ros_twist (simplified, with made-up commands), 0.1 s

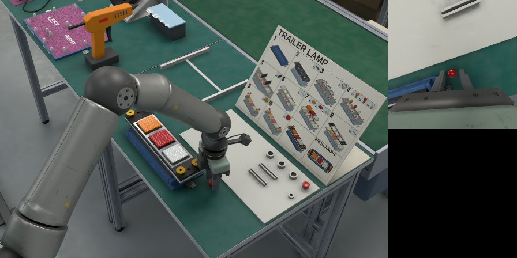R 598 119 23, 0 0 -100, -26 -97 0, 33. Base. Camera 38 -549 1089, 42 57 -70, 81 -59 1

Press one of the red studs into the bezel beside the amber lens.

twist: {linear: {x: 0.001, y: 0.001, z: -0.006}, angular: {x: 0.00, y: 0.00, z: 0.00}}
gripper: {position: 0.000}
cmd_vel: {linear: {x: 0.000, y: 0.000}, angular: {z: 0.00}}
